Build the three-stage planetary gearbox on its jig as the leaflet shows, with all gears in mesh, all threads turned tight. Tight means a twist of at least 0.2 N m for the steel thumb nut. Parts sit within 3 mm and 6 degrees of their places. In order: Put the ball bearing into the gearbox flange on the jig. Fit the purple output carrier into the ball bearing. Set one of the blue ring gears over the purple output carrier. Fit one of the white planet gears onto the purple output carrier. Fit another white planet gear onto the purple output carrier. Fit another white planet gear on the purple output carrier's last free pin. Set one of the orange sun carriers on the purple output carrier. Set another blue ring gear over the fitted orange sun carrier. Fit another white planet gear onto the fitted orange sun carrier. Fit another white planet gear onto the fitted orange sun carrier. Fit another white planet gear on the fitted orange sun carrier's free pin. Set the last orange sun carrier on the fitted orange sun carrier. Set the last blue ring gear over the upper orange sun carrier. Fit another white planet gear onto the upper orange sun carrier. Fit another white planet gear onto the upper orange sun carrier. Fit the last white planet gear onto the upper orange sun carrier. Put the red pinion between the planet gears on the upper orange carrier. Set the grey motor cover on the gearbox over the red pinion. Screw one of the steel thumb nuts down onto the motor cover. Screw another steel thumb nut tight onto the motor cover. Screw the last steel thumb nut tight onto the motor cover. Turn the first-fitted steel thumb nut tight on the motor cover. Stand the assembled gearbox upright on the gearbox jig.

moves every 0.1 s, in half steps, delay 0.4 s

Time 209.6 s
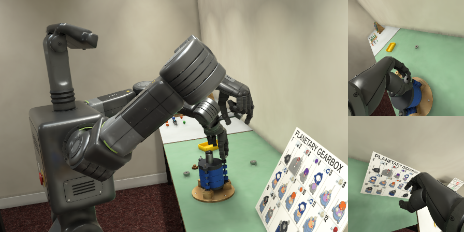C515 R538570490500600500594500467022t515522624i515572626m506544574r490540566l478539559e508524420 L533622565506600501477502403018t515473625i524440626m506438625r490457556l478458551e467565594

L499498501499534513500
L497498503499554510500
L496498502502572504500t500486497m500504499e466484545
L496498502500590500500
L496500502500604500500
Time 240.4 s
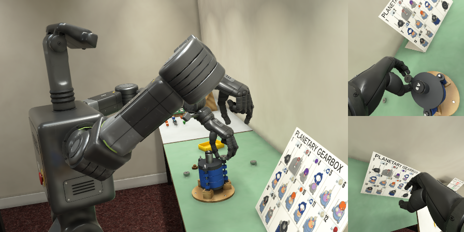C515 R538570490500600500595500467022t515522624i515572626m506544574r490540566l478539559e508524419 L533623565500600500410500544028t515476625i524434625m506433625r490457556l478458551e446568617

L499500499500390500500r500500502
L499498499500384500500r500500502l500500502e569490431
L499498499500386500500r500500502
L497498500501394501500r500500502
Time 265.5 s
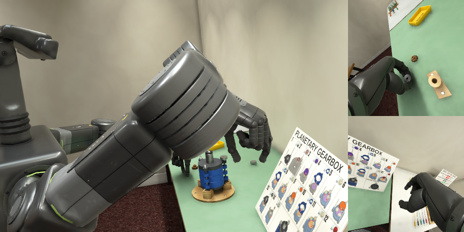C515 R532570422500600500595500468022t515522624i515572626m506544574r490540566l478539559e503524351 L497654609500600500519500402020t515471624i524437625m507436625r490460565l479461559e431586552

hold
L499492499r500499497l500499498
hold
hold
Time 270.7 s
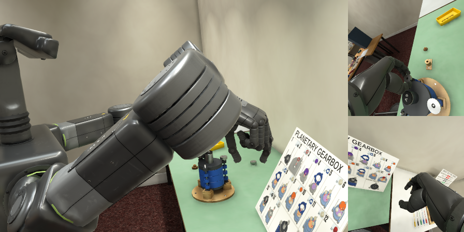C515 R533570421500600500595500468022t515522624i515572626m506544574r490540566l478539559e503524351 L512623573500600501565501424019t516470624i524437625m507436625r490457556l478458551e451572539

L497498500499606499500
L497498500500606500500e410496539
L497498500500608500500t499489497
L497498500500606500500
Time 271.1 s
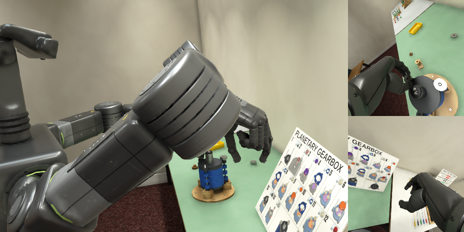C515 R532570421500600500595500468022t515522624i515572626m506544574r490540566l478539559e503524350 L512623574500600501513501401019t516471624i524437625m507436625r490457556l478458551e436571551

L497498500499602499500
L499498499500596497500
L499498499500590497500
L500496500501584499500
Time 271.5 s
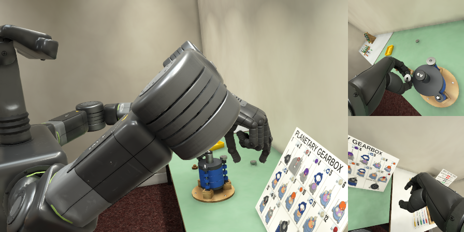C515 R532570422500600500595500468022t515522624i515572626m506544574r490540566l478539559e503525351 L512623573499600500443500418019t516470624i524437625m507436625r490457556l478458551e419571559

L500496500500582500500e518510495
L500496500499568499500
L500496500500538497500
hold
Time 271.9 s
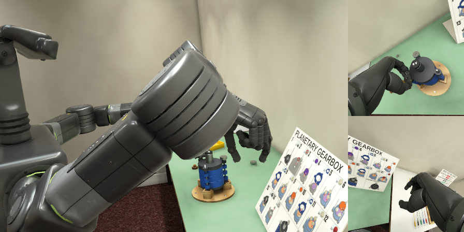C515 R532570422500600500595500468022t515522624i515572626m506544574r490540566l478539559e503524351 L512623573500600500407500464019t516470624i524437625m507436625r490457556l478458551e411573561

L499496499500502500500
hold
hold
L499496499500484500500t499491498i499505499m500504499
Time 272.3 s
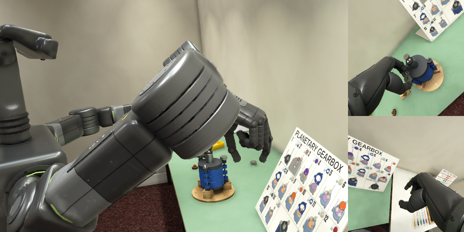C515 R533570422500600500595500468022t515522624i515572626m506544574r490540566l478539559e503524351 L512623574500600500401500515019t515470624i524437625m507436625r490457556l478458551e414575560

L499498499500466500500t500497499i500502499m500501499
L499498499500444500500t500501500i500499500m500499500
L499498499500426500500t501501500m500499500
L499498499500416500500t501502500i500498500m500498500
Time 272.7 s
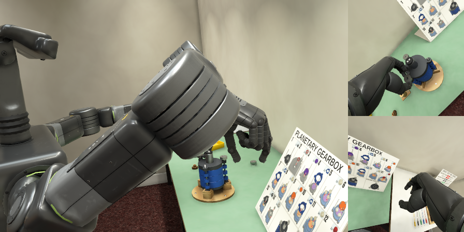C515 R532570422500600500595500468022t515522624i515572626m506544574r490540566l478539559e503524351 L512623574500600500401500516019t515470624i524437625m507436625r490457556l478458551e414575560

L499498499500410500500t501502500i500498500m500498500
L499498499500404500500i500498500m500498500
L500496497500396500500
L499496499500388500500i500499500r500500501l500500501
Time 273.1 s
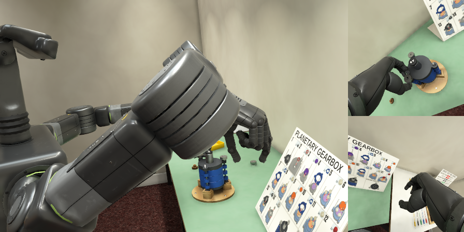C515 R532570422500600500595500468022t515522624i515572626m506544574r490540566l478539559e503524351 L512623574500600500401500488022t514472624i524436625m507435625r490457556l478458551e411573561

L500496500503382500500r500502503l500501504e587494467
L499498499501378501500r500503504l501503504
L500498497501380501500m499500500r500502507l501502505
L498498496500380500500l500501504e609504433
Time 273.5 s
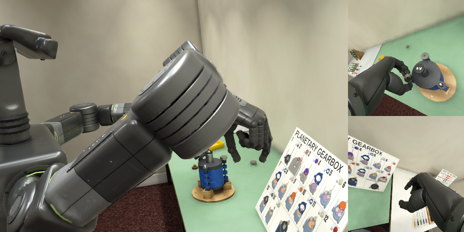C515 R532570422500600500595500468022t515522624i515572626m506544574r490540566l478539559e503524351 L512623574500600500427500432026t515474624i524433626m507432626r490457556l478458551e416572560

L497498497500390500500
L497498497499406501500
L496500496499432501500
L496500496500464500500l501500500
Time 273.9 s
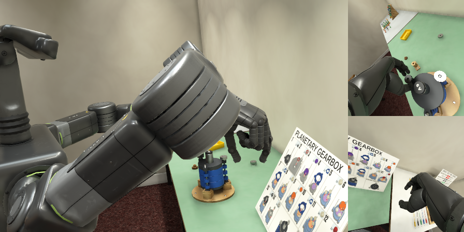C515 R533570422500600500595500468022t515522624i515572626m506544574r490540566l478539559e503524351 L512623574500600500510500400027t515475625i524433626m507432626r490460561l479461555e435572552

hold
L497498500
Lt499500500
hold
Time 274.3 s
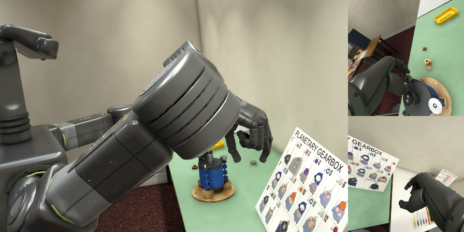C515 R533570422500600500595500468022t515522624i515572626m506544574r490540566l478539559e503524351 L512623574500600500569500427027t515474624i524433626m506432626r490459564l478461558e452573538

hold
hold
hold
hold
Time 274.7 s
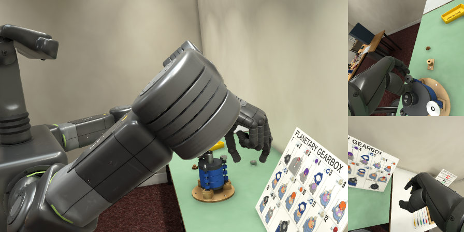C515 R532570422500600500595500468022t515522624i515572626m506544574r490540566l478539559e503524351 L512623574500600500572500431027t515474624i524433626m506432626r490459564l479461558e454573536

L497498500500502500500t500495500i500506500m500506500r500500502l500500502
L499498501500504500500
L499498501500508500500t500498500i500506500m500506500
L497498500500510500500t500501500i500501500
L497498500500516500500t501494499i499503499m500502499
L499498499500524500500t501488497i499505498m500503498r500500497l500500498
L499498499500546500500t501485496i499506498m500505497l501500497
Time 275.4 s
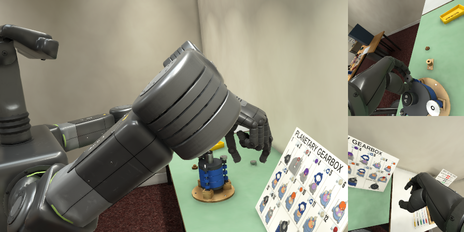C515 R533570421500600500595500468022t515522624i515572626m506544574r490540566l478539559e503524351 L512623574500600500571500429021t515472625i524437626m506436626r490459566l479461559e454573536

L497498500500568500500e436494555
L499498501500586500500t500488497i499506498r500500497l501499497
L499498501499598499500e413488558
L499498501499606499500r500500497l500500498
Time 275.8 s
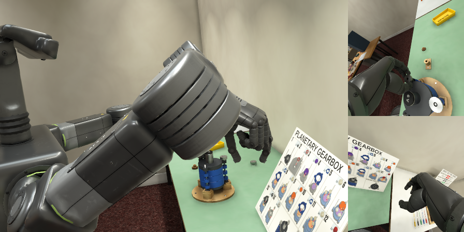C515 R533570422500600500595500468022t515522624i515572626m506544574r490540566l478539559e503524351 L512623574500600500560500420019t515472625i524437626m506437626r490459565l479461559e450573540

L497498500500606500500r500500497l500500498
L497498500500606500500
L499498499500604500500r500499497l500499498e420500529
L499496499499602499500
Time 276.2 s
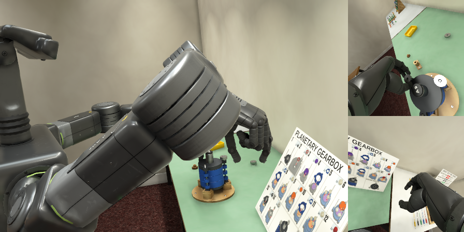C515 R532570421500600500595500468022t515522624i515572626m506544574r490540566l478539559e503524351 L512623574500600500503500400019t515471625i524438625m506438625r490459561l479460555e436572551

L499496499499602499500
L500498500499598499500r499499498l500499498
L500496500500590497500
L500496500500584497500
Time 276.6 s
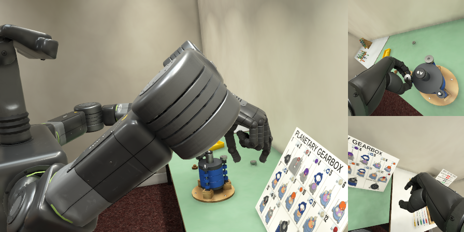C515 R532570422500600500595500468022t515522624i515572626m506544574r490540566l478539559e503524351 L512623574499600500435500424019t515471624i524437625m506437625r491459558l479460553e419572559

L500496500499582499500
L500496500499568499500
L500496500500538497500
hold
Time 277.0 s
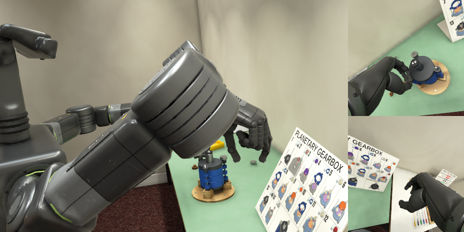C515 R532570422500600500595500468022t515522624i515572626m506544574r490540566l478539559e503524351 L512623574499600500402499479019t515471624i524437625m506437625r490458556l478458551e411573561

Lt499489497m500504499r500499500
Lt499491498i499505499
L499496499500498500500t499493498i499504499m500503499
L499496499500486500500t500497499i500502499m500501499e492488503
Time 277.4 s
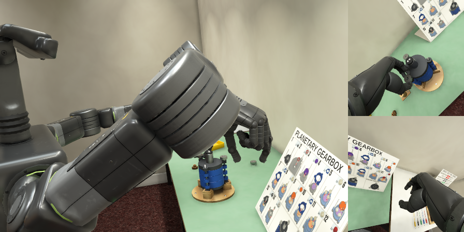C515 R533570422500600500595500468022t515522624i515572626m506544574r490540566l478539559e503524351 L512623574500600500401500517019t515471625i524437625m506437625r490458556l478458551e414576560

L499498499501468501500t500501500i500500499m500500499r500501500
L499498499501446501500i500499500m500499500
L499498499500428500500t501502500i500498500m500498500
L499496499500418500500t501502500i500497500m500498500
L500498497500410500500t501503500i500497500m500497500
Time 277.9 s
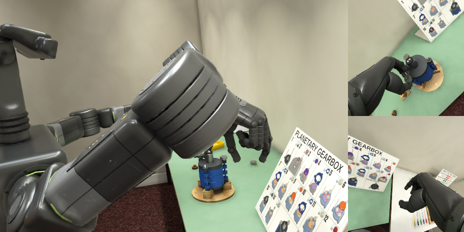C515 R532570422500600500595500468022t515522624i515572626m506544574r490540566l478539559e503524351 L512623574500600500401500514020t515472625i524437625m506437625r490457556l478458551e413576560

L500498497500404500500t500502500
L500498497500398500500t500501500r500501502l500501501
L499496499500390500500t499499500i499499500m500499500r500501506l500502505
L499496499500382500500i499500500r500501505l500501504
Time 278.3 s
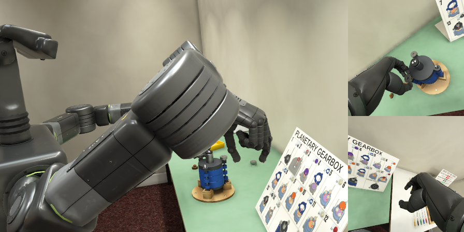C515 R532570422500600500595500468022t515522624i515572626m506544574r490540566l478539559e503524351 L512623574500600500405500469024t516474625i525434625m506435625r490458556l478458551e411572561

L499496499501378501500l501502504
L500498497501380501500r500500502l501501504e608500445
L498498496501380501500r500500502l501501504
L497498497500390500500r500500502
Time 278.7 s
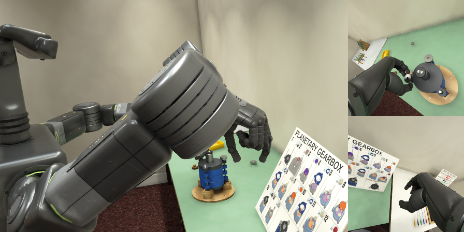C515 R532570422500600500595500468022t515522624i515572626m506544574r490540566l478539559e503524351 L512623574500600499447499415028t516475625i524432625m506433625r490459558l478460552e419571559

L496498496499406501500r500500502
L496500496499428501500r500500502
L497500497499460501500
L497500497500486500500
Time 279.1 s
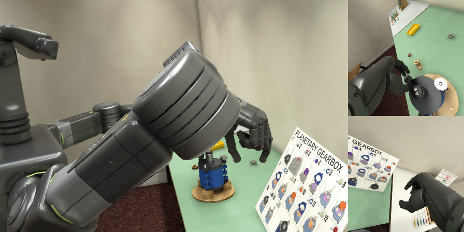C515 R533570422500600500595500468022t515522624i515572626m506544574r490540566l478539559e503525351 L512623574501600501528500404028t515475625i524432625m506432625r490460563l479461558e440572549

Lr500500501
hold
L497498500t500497500i500501500m500502500
L497498500500502500500t500494500i500505500m500505500
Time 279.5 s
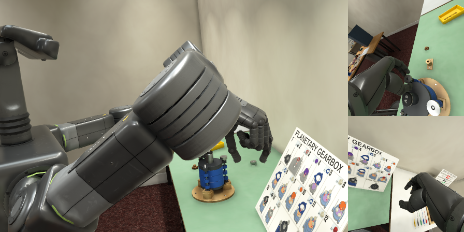C515 R533570422500600500595500468022t515522624i515572626m506544574r490540566l478539559e503524351 L512623574500600500571500430027t515474625i524432625m506432625r490460565l479461559e454573536

L497498500500504500500m500505500
L497498500500506500500t500500499i500505500m500505500
L497498500500508500500t500497499i500501500m500501500
L497498500500514500500t501492498i500502499m500502499
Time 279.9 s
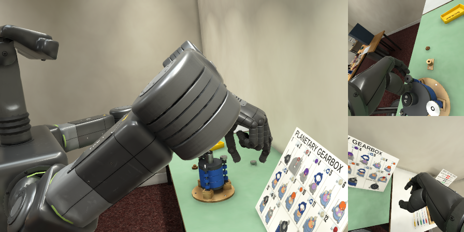C515 R532570422500600500595500468022t515522624i515572626m506544574r490540566l478539559e503524351 L512623574500600500572500430026t515474625i524433625m506432625r490460566l479461559e454573536

L497498500500522500500t501487497i499503499m500503498r500500497l500499498
L497498500500542500500t501485496i499505498m500505497l501500497e458492538
L499498501500564500500m500504498r500500497l501500497
L499496501500584500500t500487497r500500497l501499498
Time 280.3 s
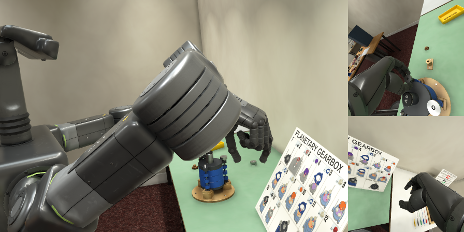C515 R533570421500600500595500468022t515522624i515572626m506544574r490540566l478539559e503524351 L512623574500600500569500428021t515473625i524437626m506437626r490460566l479461559e453573537

L497496503499596499500r500500497l500500498
L499496501499606499500l500500498e404492557
L499498501500608500500r500500497l500500498
L497498500501608499500
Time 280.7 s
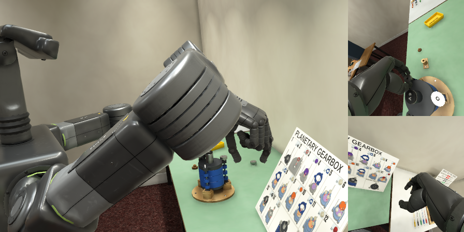C515 R533570421500600500595500468022t515522624i515572626m506544574r490540566l478539559e503524351 L512623574500600500546501411019t516471624i524437625m506437625r490460563l479461557e445572544

L497496500500606497500r500499497l500499498
L500496500499604499500e428500523
L500498500500602500500
L500496500500598497500t499488497i499506499r499499499l500499499
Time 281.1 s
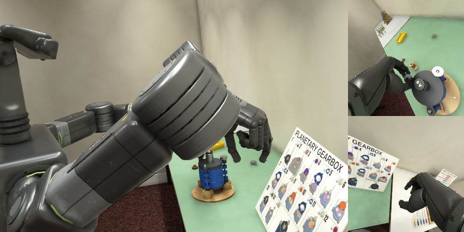C515 R532570422500600500595500468022t515522624i515572626m506544574r490540566l478539559e503524351 L512623574499600500479500402019t515471625i524437625m506437625r490460560l479461554e428571556

L500496500500592497500
L500496500500586497500
L500496500500582497500m500505498r500498499l500499499
L501496499500572497500
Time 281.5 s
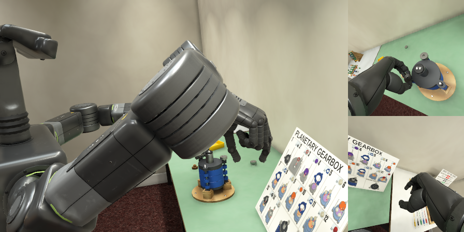C515 R532570422500600500595500468022t515522624i515572626m506544574r490540566l478539559e503524351 L512623574499600500420499441019t516470625i524436625m506437625r491459557l479460552e414572561

L500496497499544499500
hold
hold
hold
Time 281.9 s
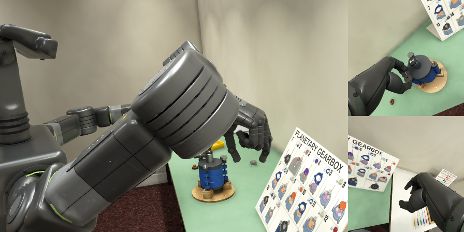C515 R532570422500600500595500468022t515522624i515572626m506544574r490540566l478539559e503524351 L512623574500600500400500498019t515470625i524436626m506436625r490458556l478459551e412575561

L499496499501484499500t500492498i500504499m500503499
L500496500501466501500t500498500i500501500m500501500e485484505
L500496500501444501500t500501500i500499500m500499500
L499498499500428500500t501502500i499498500m500499500
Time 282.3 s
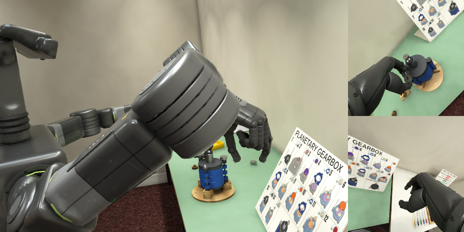C515 R532570422500600500595500468022t515522624i515572626m506544574r490540566l478539559e503524351 L512623574500600499401500517019t515470625i524436626m506437625r490457556l478458551e414576560

L499498499500416500500t501502500i499498500m500498500
L500498497500410500500t501502500i500497500m500497500
L500496497501406499500t500502500i500497500m500497500
L500498497501398499500t500502500i500498500m500499500r500501501l500500501
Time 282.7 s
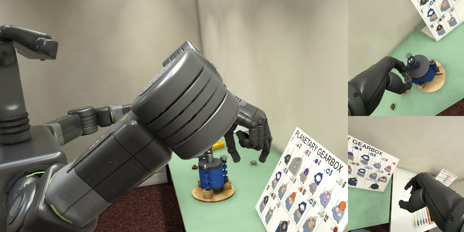C515 R532570422500600500595500468022t515522624i515572626m506544574r490540566l478539559e503525351 L512623574499600500400499496021t514472625i524436626m506436625r490457556l478458551e412574561

L499496499500388500500r500501502l500501501
L500496500500382500500r500502506l501502505
L499496499500380500500t500500499r500501504l500501503
L499498499501380501500i500501500m500499500l501502506e606500444
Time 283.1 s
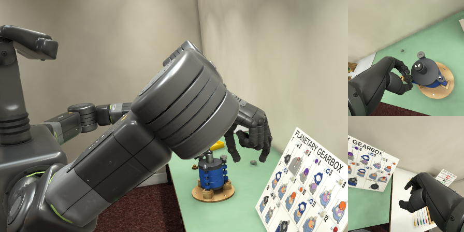C515 R532570422500600500595500468022t515522624i515572626m506544574r490540566l478539559e503524351 L512623574500600500420500439026t515474625i524432626m506433625r490457556l478458551e413572561

L497500497500380503500t500499500r500500502
L497498497499390501500
L496500496499404501500t501498500r500500502
L496500496500432500500r500500502
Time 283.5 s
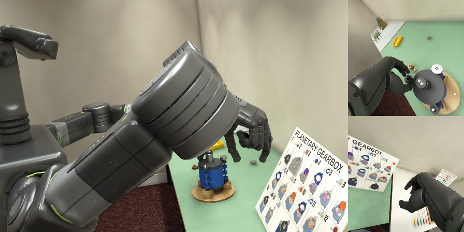C515 R533570422500600500595500468022t515522624i515572626m506544574r490540566l478539559e503524351 L512623574501600500487500401028t515475625i523432626m506433625r490459560l478460554e429572555

L496498496500466500500
hold
L497498500r500501501
hold
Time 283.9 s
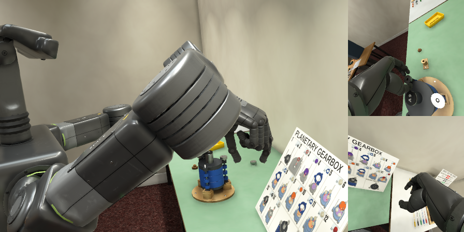C515 R533570422500600500595500468022t515522624i515572626m506544574r490540566l478539559e503524351 L512623574500600500559500419028t515475625i523432626m506432625r490459563l479461558e449573541

hold
L499498499500502500500t500497500i500504500m500503500r500500502l500500501
L497498500500504500500t500495500i500506500m500505500
L497498500500506500500i500506500m500505500r500500501
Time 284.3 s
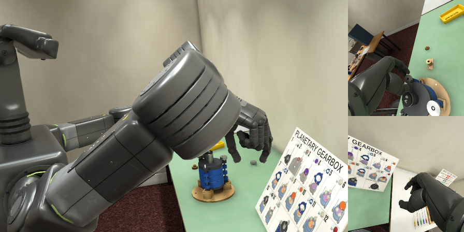C515 R532570422500600500595500468022t515522624i515572626m506544574r490540566l478539559e503524351 L512623574500600500571500429027t515474624i523433626m506432625r490459564l479461558e453573537

L497498500500510500500t500501500i500507500m500505500
L497498500500516500500t500499500i500503500m500501500
L497498500500526500500t500494498i500504498m500502499r500500499
L499498499500546500500t500488497i499505498m500503498r500500497l501499498e457492539
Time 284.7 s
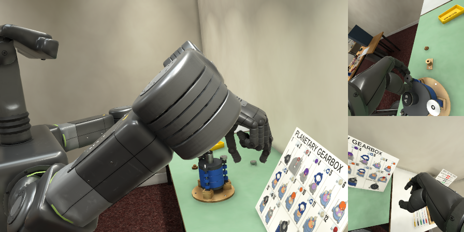C515 R533570421500600500595500468022t515522624i515572626m506544574r490540566l478539559e503524351 L512623574500600500569500428022t515473625i523436626m506435625r490460566l478461559e453573537

L499498499500566500500m500502499
L497498500500586500500t500490498r500500497l501500497
L497498500500598500500m500503499r500500497l500500498
L497498500499604499500t500489498i499506498r500500497l500500498e411494553
